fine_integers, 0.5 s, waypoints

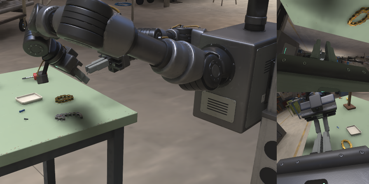R 410 358 125, 9 97 -21, 100 -9 0, 4. L 412 387 99, -6 -71 -70, 100 -9 0, 15. Camera -474 1112 503, 62 -69 -37, -73 -68 4
40997,35769,12521,-14326,-13096,-11602,377,41220,38709,9872,18368,16797,-7719,1453

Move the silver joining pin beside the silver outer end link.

40152,29229,10266,-17417,-12971,-11209,326,40592,39556,8893,12768,24801,-9731,2153
